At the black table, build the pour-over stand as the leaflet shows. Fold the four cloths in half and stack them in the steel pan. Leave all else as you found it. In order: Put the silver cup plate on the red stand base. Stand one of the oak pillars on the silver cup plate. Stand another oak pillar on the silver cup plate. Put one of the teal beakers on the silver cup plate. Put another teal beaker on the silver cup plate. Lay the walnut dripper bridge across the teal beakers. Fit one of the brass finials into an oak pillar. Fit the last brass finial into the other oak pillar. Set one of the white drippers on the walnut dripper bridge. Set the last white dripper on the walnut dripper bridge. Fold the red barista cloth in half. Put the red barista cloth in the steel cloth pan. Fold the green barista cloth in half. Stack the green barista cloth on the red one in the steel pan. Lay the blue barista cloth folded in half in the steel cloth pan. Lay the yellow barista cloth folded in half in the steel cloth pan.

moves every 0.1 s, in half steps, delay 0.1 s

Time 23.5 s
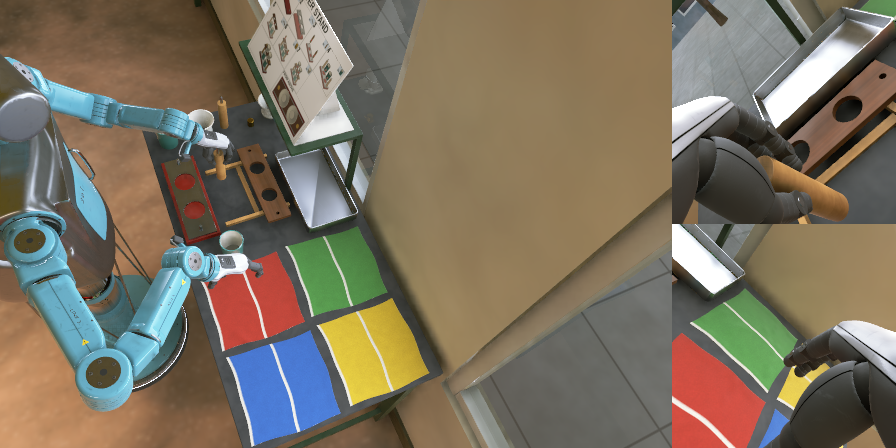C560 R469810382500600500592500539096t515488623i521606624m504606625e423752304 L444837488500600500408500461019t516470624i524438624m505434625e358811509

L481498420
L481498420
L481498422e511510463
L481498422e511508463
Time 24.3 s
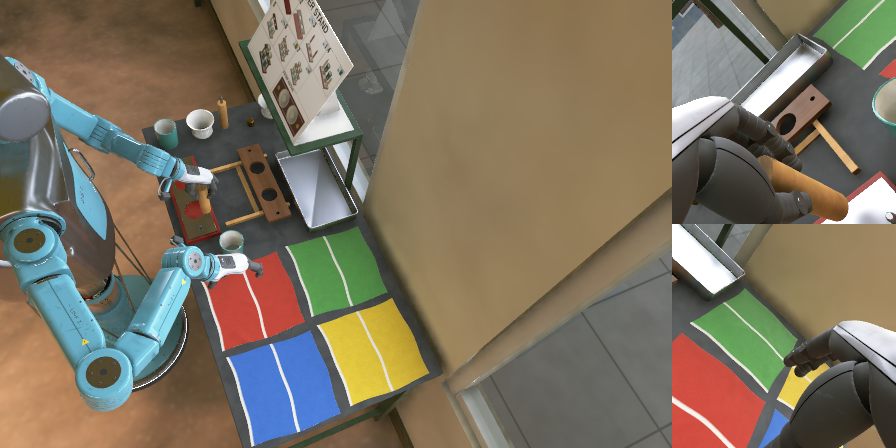C560 R469810382500600500592500539096t515488623i521606624m504606625e423751304 L436836455500600500408500461019t516470624i524438624m505434625e362816491

L487506445
L491514465
L494518483
L499514496
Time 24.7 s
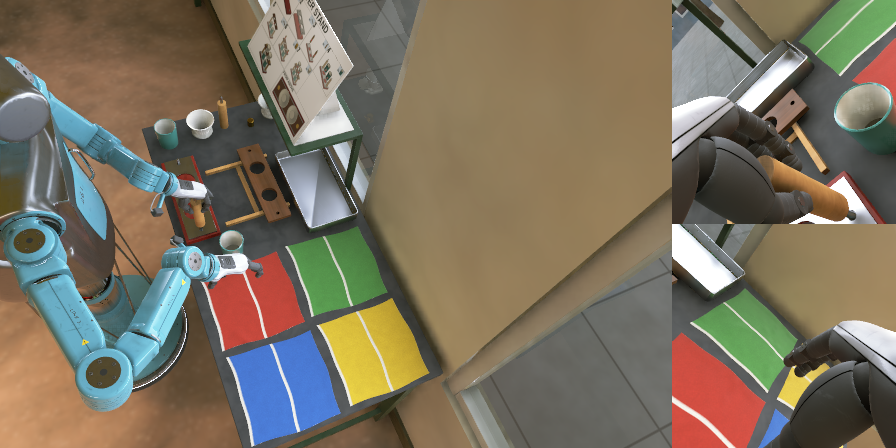C560 R469810382500600500592500539096t515488623i521606624m504606625e423751304 L434838448500600500408500461019t516470624i524438624m505434625e362817485

L500506500
hold
L500500500
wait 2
L500502500502500499500
L499504498
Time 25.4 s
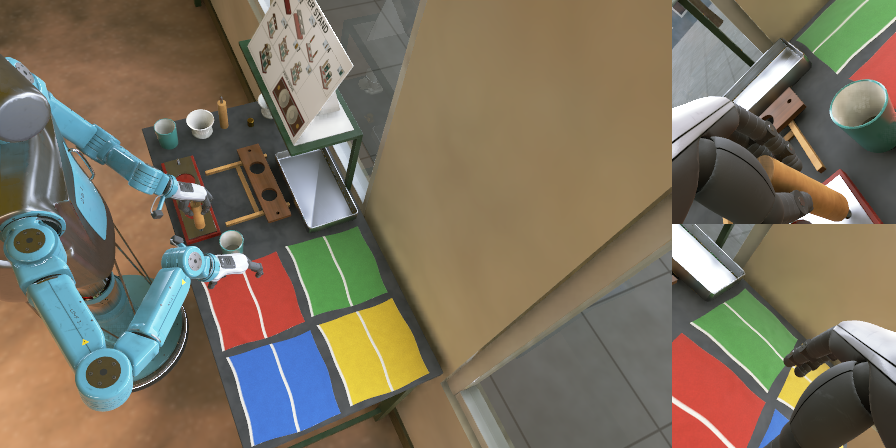C560 R469810382500600500592500539096t515488623i521606624m504606625e423751304 L434839447500600500408500461019t516470624i524438624m505434625e362817485

L499504498504500499500
L499506498504500501500
L499508498
L499510498502500499500t506464484i496523490
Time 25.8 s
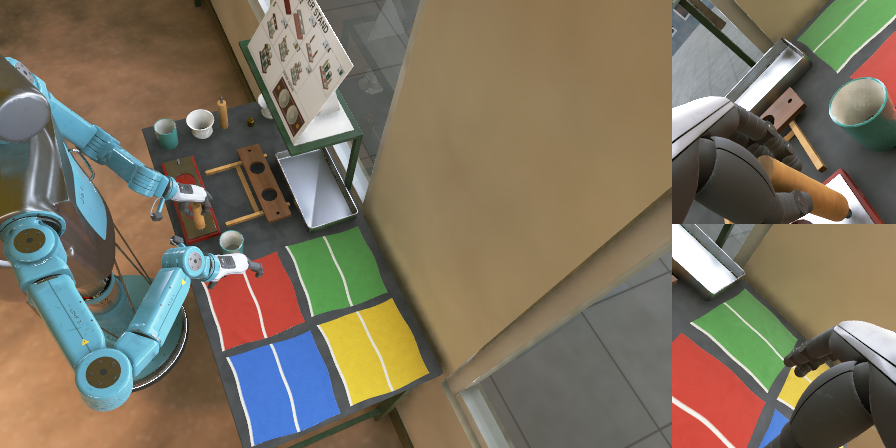C560 R469810382500600500592500539096t515488623i521606624m504606625e423751304 L434840447500600502408501461019t516470624i524438624m505434625e362817485

L497510499
L498512501
L500512500
L500512500t501464483i500522491m500514494
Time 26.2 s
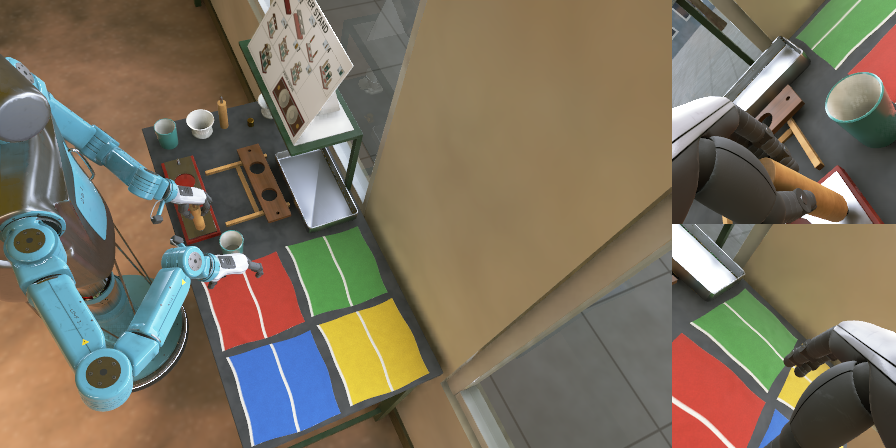C560 R469810382500600500592500539096t515488623i521606624m504606625e423751304 L434843447501600503408502461019t521471624i519438624m505436624e361818485

L500512500
L501512502
L501512502t497464483
L500510500
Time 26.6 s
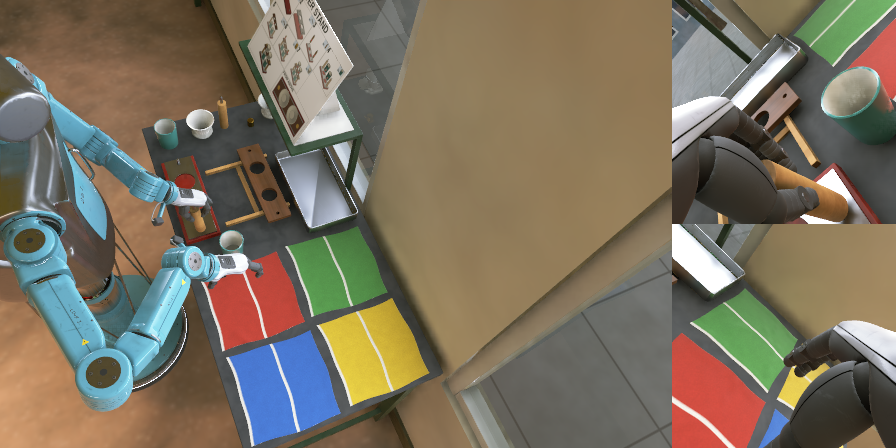C560 R469810382500600500592500539096t515488623i521606624m504606625e423751304 L434845447501600503408502461018t522470624i517438624m504437624e360818485

L499510498
L500510500t496465484e502498506
L500508500
L500506500t495465484
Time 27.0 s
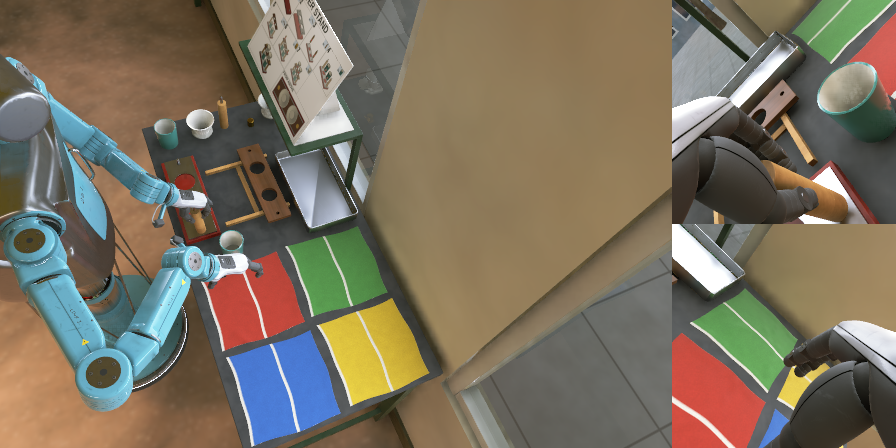C560 R469810382500600500592500539096t515488623i521606624m504606625e423751304 L434847447501600503408502461018t521470624i517438624m503437624e359818485

hold
hold
L498508501t495465484m502514494
hold
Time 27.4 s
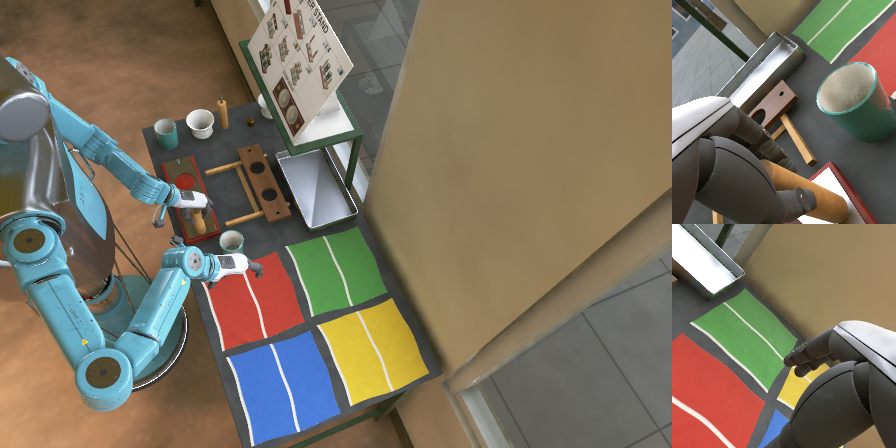C560 R469810382500600500592500539096t515488623i521606624m504606625e423751304 L434847447501600503408502461019t520470624i517437624m503436624e360818486

L498512501
L498514501t495465484
L496516501
L497516503
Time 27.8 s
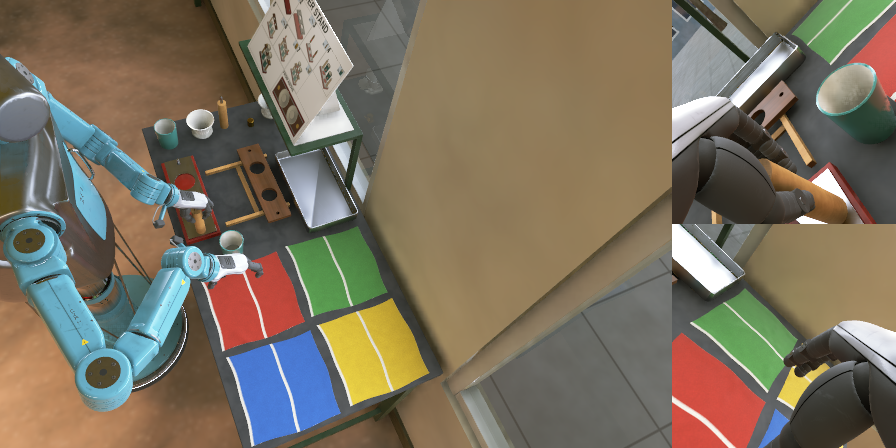C560 R469810382500600500592500539096t515488623i521606624m504606625e423751304 L434848447501600503408502461019t518470624i517437624m505435624e360818485

hold
hold
hold
L497508505t497481494i502512496m500508497
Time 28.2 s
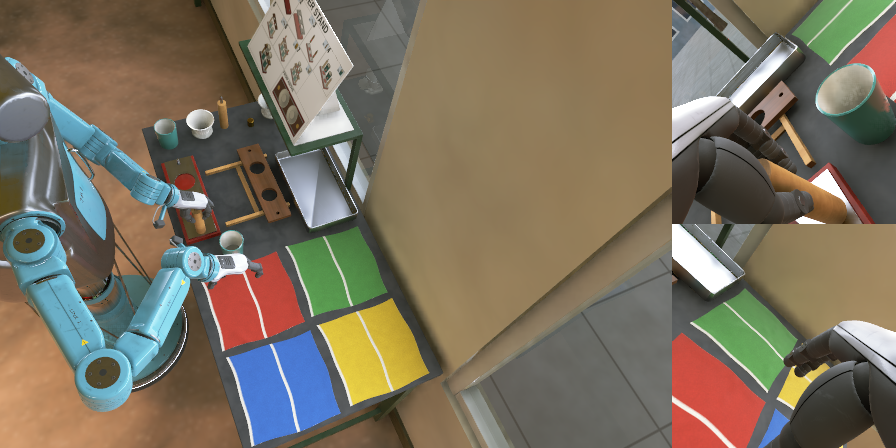C560 R469810382500600500592500539096t515488623i521606624m504606625e423751304 L434848446501600503408502461019t517470624i517437624m505435625e360818485

L497500505t501500500i500500501m500501500
L499500504t501501500i499499500m500499500
Lt501501500i499498500m500499500
Lt500501499i499498499m500498499
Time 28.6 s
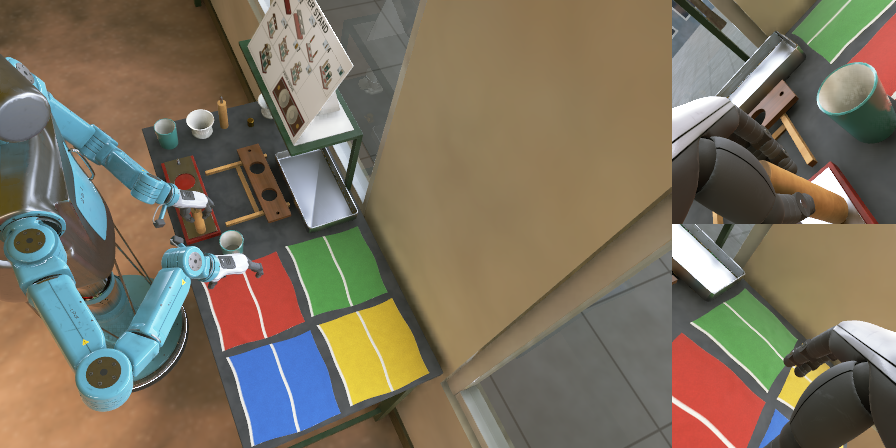C560 R469810382500600500592500539096t515488623i521606624m504606625e423751304 L434847447501600503408502461024t517473624i517436625m505433625e360818485

Lt500502500i500497500m500498500
Lt499509500i501491500m500492500
Lt498514501i502485501m500487501
Lt498514500i502485500m500486500
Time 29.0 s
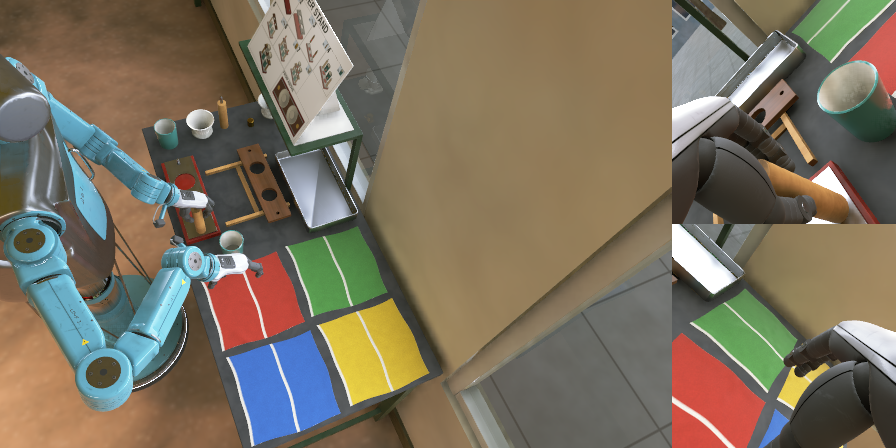C560 R469810382500600500592500539096t515488623i521606624m504606625e423751304 L434848447501600503408502461030t517476624i517432625m505429625e360818486

Lt499509500i502490500m500492500
Li502496500
hold
Lm499500500
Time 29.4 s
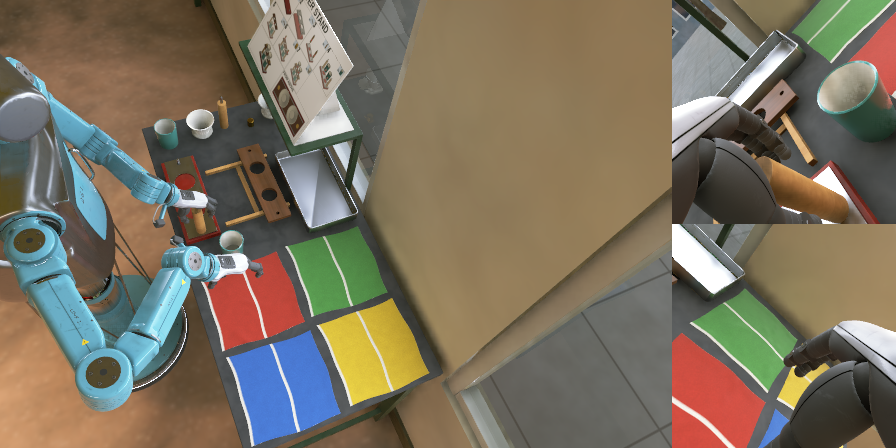C560 R469810382500600500592500539096t515488623i521606624m504606625e423751304 L434848447501600503408502461057t515489624i520417625m505417625e360818486

hold
hold
L494498513
L487494531498500501500
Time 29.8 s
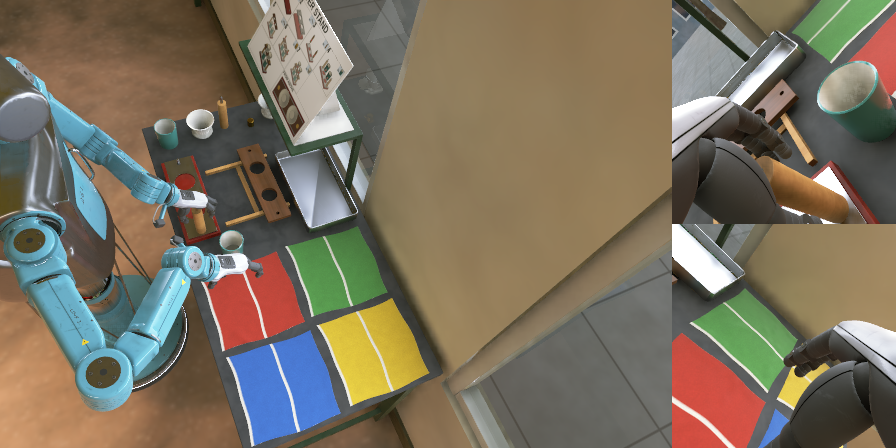C560 R469810382500600500592500539096t515488623i521606624m504606625e423751304 L434847447501600503408502461058t515490624i521417625m504417625e359818486

L481494552496500501500
L477492566
L483494577498500501500
L493496584498500501500e473488566
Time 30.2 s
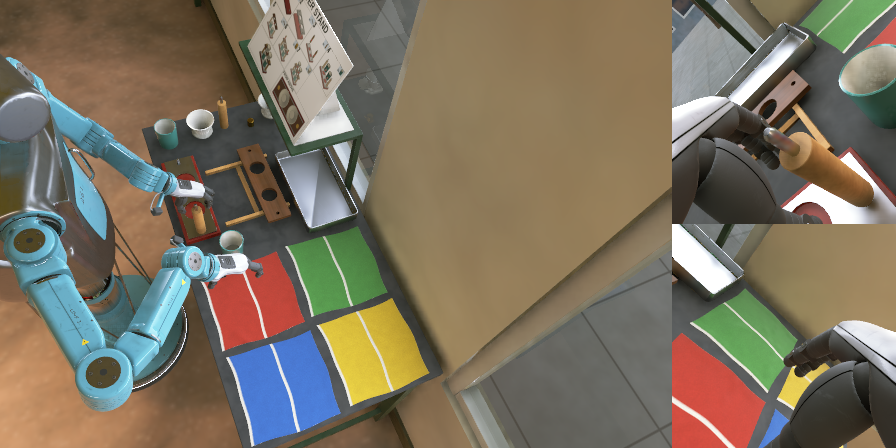C560 R469810382500600500592500539096t515488623i521606624m504606625e423751304 L430846459500600501408501461058t515490624i521417625m504417625e353818496

L503500587498500501500
L514500588
L520502588
L522502587
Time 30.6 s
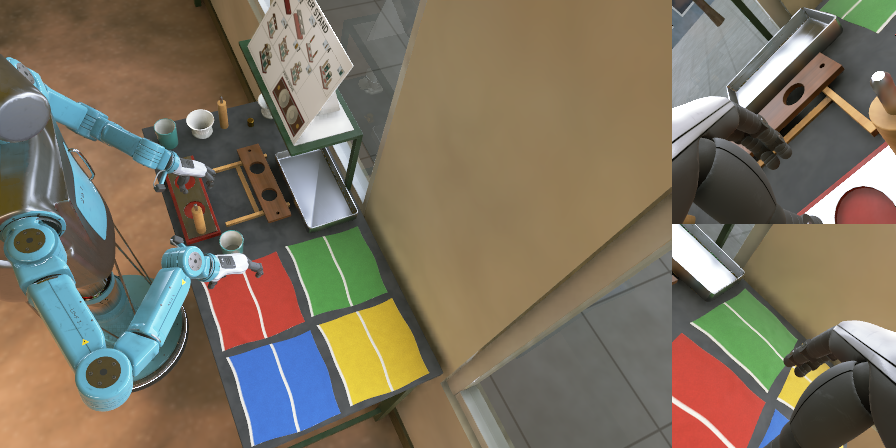C560 R469810382500600500592500539096t515488623i521606624m504606625e423751304 L431846474500600500408500461058t515490624i521417625m504417625e350815506

L519502586
L519502586
L520504588
L522504587e496472541
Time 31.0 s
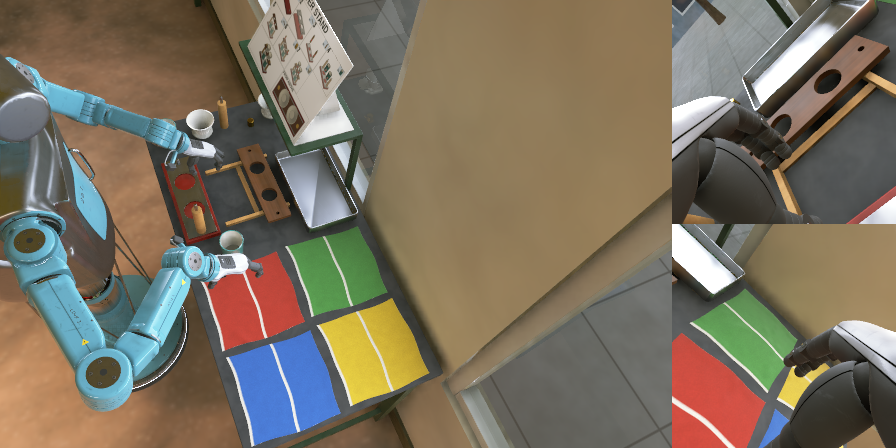C560 R469810382500600500592500539096t515488623i521606624m504606625e423751304 L435846493500600500408500461058t515490624i521417625m504417625e347811515

L522502587
L522502587
L519502586
L519502586
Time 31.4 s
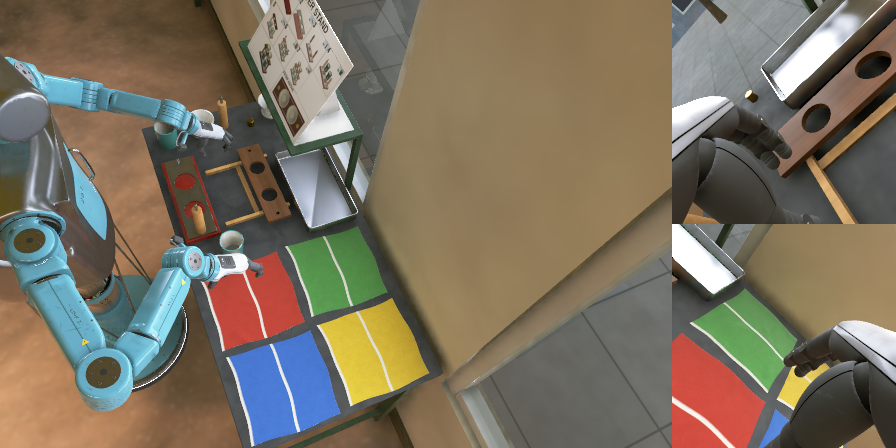C560 R469810382500600500592500539096t515488623i521606624m504606625e423751304 L440847511500600500408500461058t515490624i521417625m504417625e347805522

L520502588
L520504588
L516504587
L507506588
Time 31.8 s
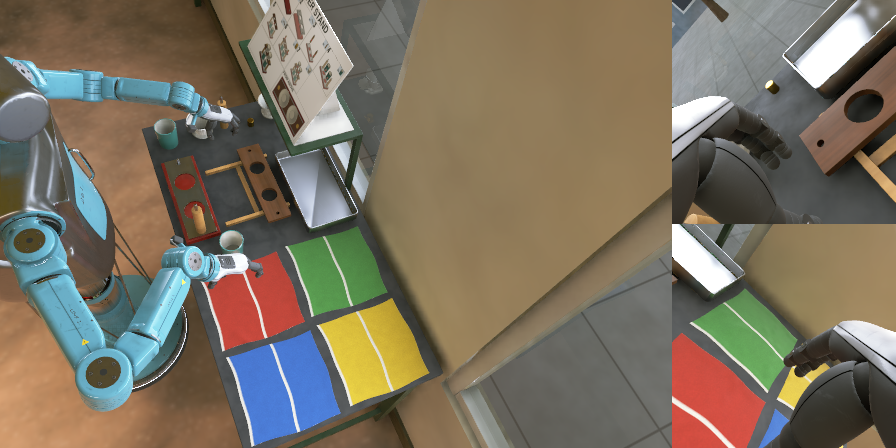C560 R469810382500600500592500539096t515488623i521606624m504606625e423751304 L445848532500600500408500461058t515490624i521417625m504417625e350800528

L497510587
L484512587t500499500m500501500
L478514576
L476512562
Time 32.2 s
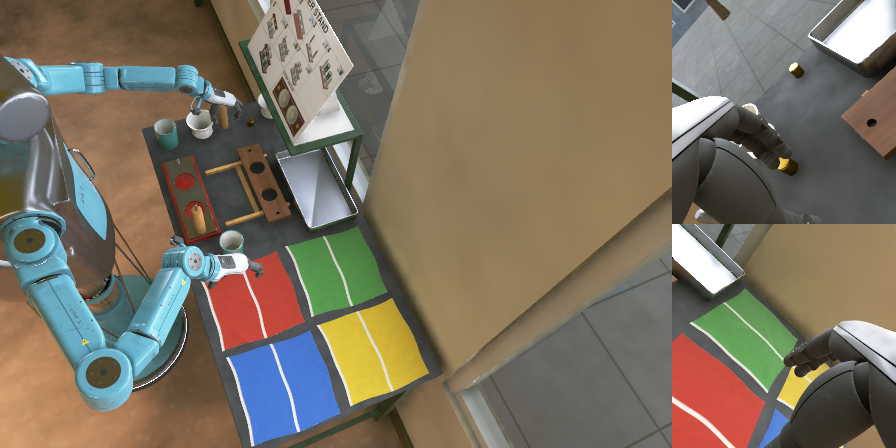C560 R469810382500600500592500539096t515488623i521606624m504606625e423751304 L444849548500600500408500461058t515490624i521417625m504417625e349797530

L479510547
L484508535
L490506520
L496502508
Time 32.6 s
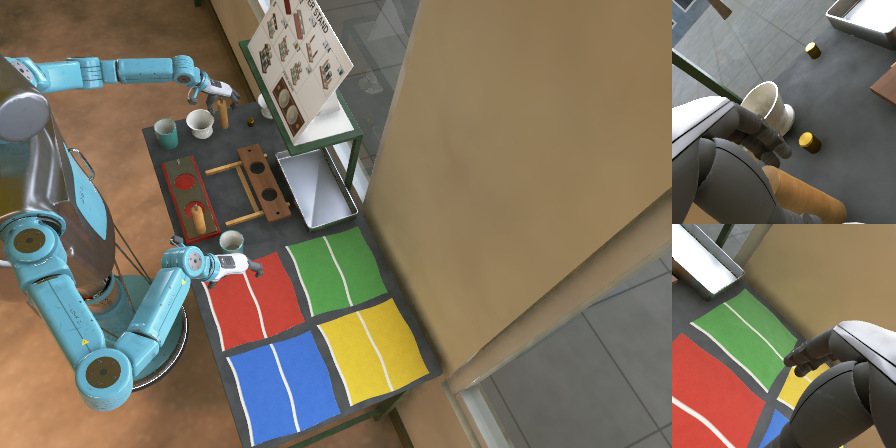C560 R469810382500600500592500539096t515488623i521606624m504606625e423751304 L439852559500600500408500461057t515489624i521417625m504418625e347795533

hold
hold
Lt500495500i500505500m500504500
Lm500505500
Lt500495500i500505500m500505500
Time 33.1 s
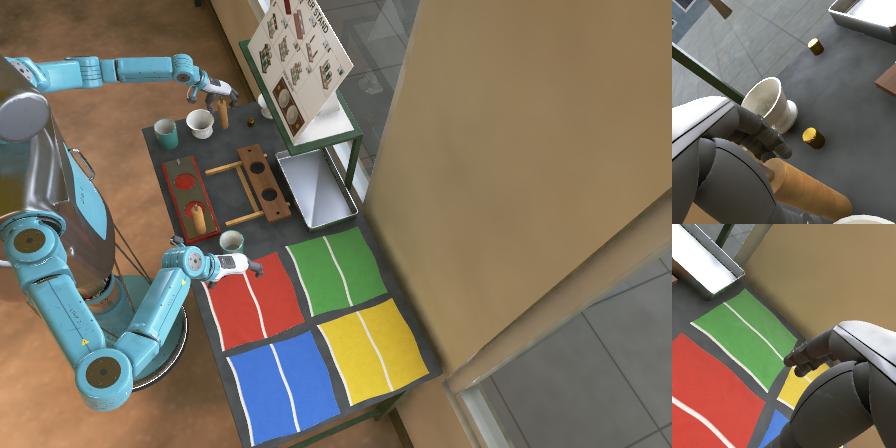C560 R469810382500600500592500539096t515488623i521606624m504606625e423751304 L439852559500600500408500461055t515488624i521418625m504418625e347795533

Lt500496500i500505500m500505500
Lt500496500i500505500m500505500
Lt500496500i500505500m500505500
Lt500496500i500505500m500505500
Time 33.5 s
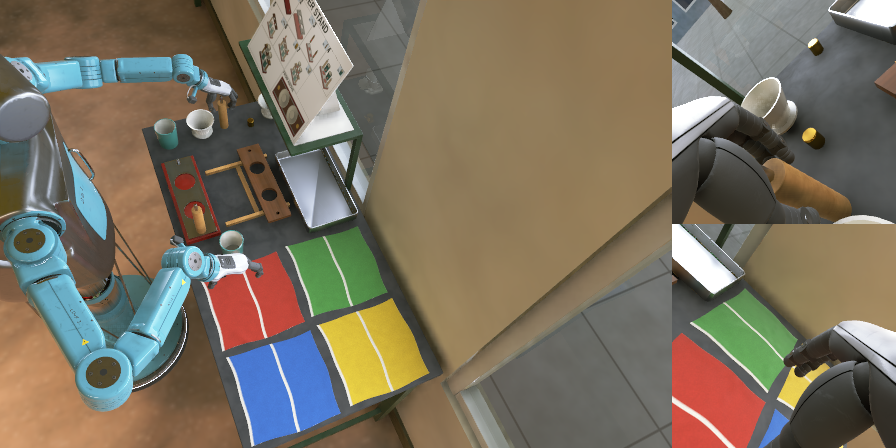C560 R469810382500600500592500539096t515488623i521606624m504606625e423751304 L439852559500600500408500461041t516482624i521426625m504426625e347795533

Lt500496500i500504500m500505500
Lt500496500i500504500m500505500
Lt499496500i500504500m500505500
Lt499496500i500504500m500505500
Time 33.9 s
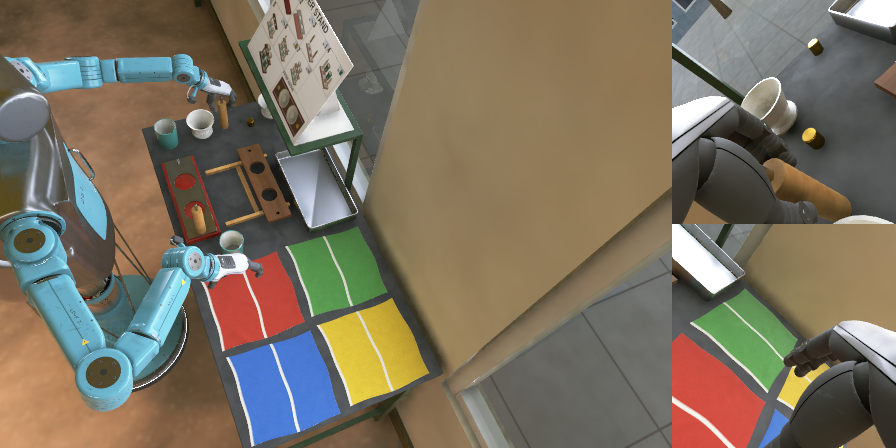C560 R469810382500600500592500539096t515488623i521606624m504606625e423751304 L439852559500600500408500461032t516478624i521430625m504431625e347795533

Lt500496500i501504500m500505500
Lt500496500i501504500m501500500
Lt500501500i500505500m500499500
Lt500496499i500502499m500503499
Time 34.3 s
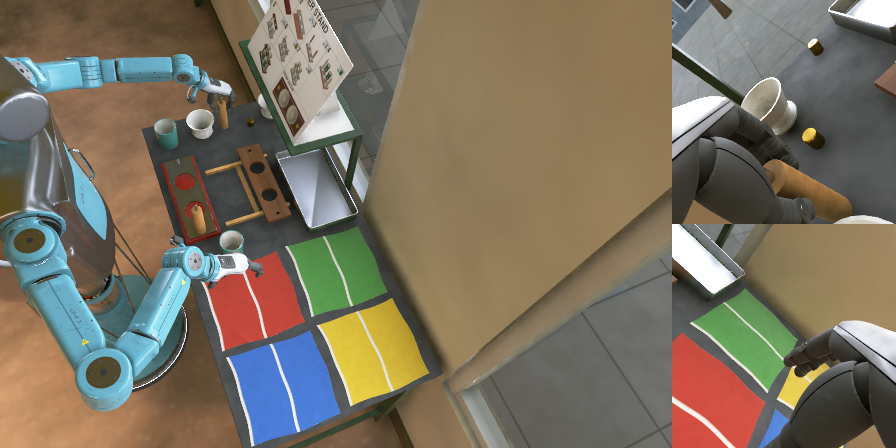C560 R469810382500600500592500539096t515488623i521606624m504606625e423751304 L439852559500600500408500461025t515475625i522435626m504434626e347795533

Lt502480494i499511496m500508497
Lt503472491i499515495m500510497
Lt503473491i499515495m501510497
Lt502472490i499517494m501511496
